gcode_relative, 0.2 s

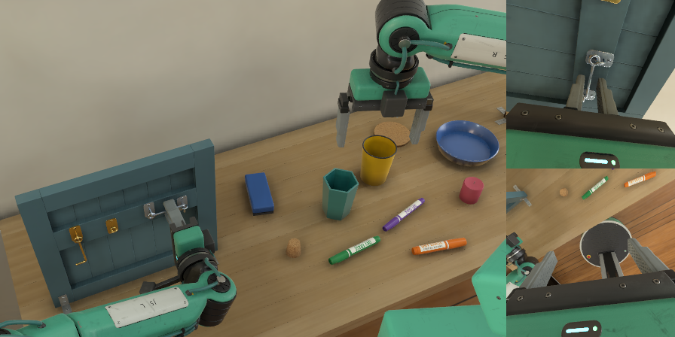R 494 84 410, 0 0 -100, 0 -100 0, 110. L 546 433 192, 94 33 0, -1 1 100, 20. Camera -236 357 1080, 71 -7 -71, -8 -100 2

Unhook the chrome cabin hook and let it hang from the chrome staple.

G4 P0
